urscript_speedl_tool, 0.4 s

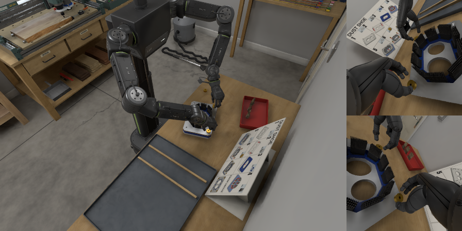R 145 952 673, -2 100 -1, 96 2 29, 28, tips 12 19 104, 20 60 106, 5 60 106, -9 34 54, -18 33 48. L 204 948 852, 0 100 -1, -34 1 94, 27, tips 13 -20 104, 20 -60 106, 5 -59 106, -8 -34 54, -18 -33 49. Base. Camera 1873, -4 78 63, 100 5 0

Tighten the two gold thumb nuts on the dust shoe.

speedl(in_tool([0.001, 0.002, 0.034, -0.02, 0.00, -1.16]), a=5) # right
rq_move(169) # right
set_thumb([0.000, 0.000, 0.000]) # right
set_index([0.000, 0.000, 0.000]) # right
set_middle([0.000, 0.000, 0.000]) # right
set_ring([0.000, 0.000, 0.000]) # right
set_little([0.000, 0.000, 0.000]) # right
speedl(in_tool([-0.003, 0.001, 0.038, -0.01, -0.01, -1.17]), a=5) # left
rq_move(166) # left
set_thumb([0.000, 0.000, 0.000]) # left
set_index([0.000, 0.000, 0.000]) # left
set_middle([0.000, 0.000, 0.000]) # left
set_ring([0.000, 0.000, 0.000]) # left
set_little([-0.001, 0.000, 0.002]) # left
set_base([0.000, 0.000, 0.000])
